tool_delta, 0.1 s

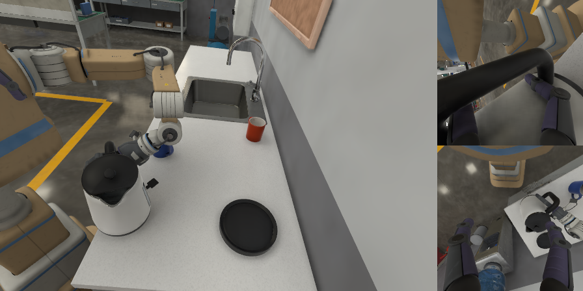R -363 193 268, 0 100 0, 56 0 83, 126, tips 0 -74 146, 0 74 147. L -286 482 403, -79 54 -29, 46 84 29, 62, tips 0 34 145, 0 -44 147. Camera 1527, 6 64 76, 100 -10 0

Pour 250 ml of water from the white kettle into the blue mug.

R500500500500500500500 L504486501502487487564t500543494i500479494
